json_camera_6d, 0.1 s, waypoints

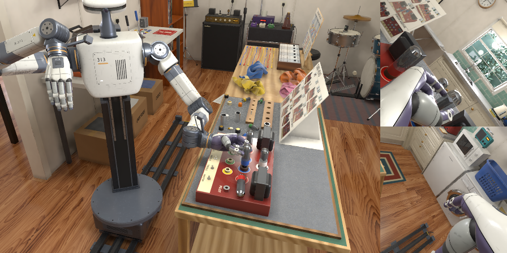R -401 -92 1020, -2 86 51, 28 50 -82, 96, tips 15 -12 123, 21 106 124, 4 106 125, -13 107 122, -28 104 102. L 201 88 1118, 57 45 -69, -82 26 -51, 14, tips 14 -26 124, 15 -66 125, 7 -45 63, -10 -43 56, -22 -42 51. Base. Camera 788, 2 -86 -51
{"right": {"position": [-0.401, -0.092, 1.020], "rotation": [0.959, -0.131, 0.250, 0.282, 0.497, -0.821], "gripper": 0.096, "thumb": [0.015, -0.012, 0.123], "index": [0.021, 0.106, 0.124], "middle": [0.004, 0.106, 0.125], "ring": [-0.013, 0.107, 0.122], "little": [-0.028, 0.104, 0.102]}, "left": {"position": [0.201, 0.088, 1.118], "rotation": [0.052, -0.854, -0.518, -0.820, 0.260, -0.510], "gripper": 0.014, "thumb": [0.014, -0.026, 0.124], "index": [0.015, -0.066, 0.125], "middle": [0.007, -0.045, 0.063], "ring": [-0.010, -0.043, 0.056], "little": [-0.022, -0.042, 0.051]}, "base": [0.000, 0.000, 0.000]}

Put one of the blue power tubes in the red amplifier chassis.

{"right": {"position": [-0.402, -0.093, 1.020], "rotation": [0.959, -0.131, 0.251, 0.283, 0.497, -0.821], "gripper": 0.096, "thumb": [0.015, -0.012, 0.123], "index": [0.021, 0.106, 0.124], "middle": [0.004, 0.106, 0.125], "ring": [-0.013, 0.107, 0.122], "little": [-0.028, 0.104, 0.102]}, "left": {"position": [0.201, 0.089, 1.118], "rotation": [0.050, -0.854, -0.518, -0.819, 0.261, -0.510], "gripper": 0.000, "thumb": [0.015, -0.038, 0.122], "index": [0.017, -0.055, 0.122], "middle": [0.007, -0.045, 0.063], "ring": [-0.011, -0.044, 0.055], "little": [-0.021, -0.041, 0.051]}, "base": [0.000, 0.000, 0.000]}
